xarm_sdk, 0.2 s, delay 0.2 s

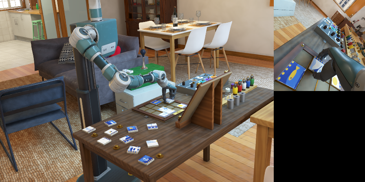R 372 266 814, 0 0 -100, 17 99 0, 50, tips 15 14 124, 24 79 125, 6 79 125, -11 43 56, -22 42 51. Base. Camera 1354 -1438 1605, -55 76 -34, 82 56 -7
arm.set_servo_cartesian([372.4, 266.4, 814.3, 180.0, 0.1, 170.4])
arm.set_gripper_position(445)
arm.move_thumb(15.1, 14.0, 124.4)
arm.move_index(23.8, 79.4, 125.3)
arm.move_middle(6.2, 79.0, 125.5)
arm.move_ring(-10.6, 43.0, 55.9)
arm.move_little(-22.2, 41.6, 50.5)
base.move(0.0, 0.0, 0.0)

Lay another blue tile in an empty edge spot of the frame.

arm.set_servo_cartesian([372.8, 266.0, 812.5, 180.0, 0.0, 169.9])
arm.set_gripper_position(484)
arm.move_thumb(14.9, 11.3, 124.4)
arm.move_index(23.9, 82.2, 125.4)
arm.move_middle(6.3, 81.9, 125.6)
arm.move_ring(-10.8, 43.2, 55.7)
arm.move_little(-21.7, 41.7, 50.4)
base.move(0.1, -0.1, 0.0)
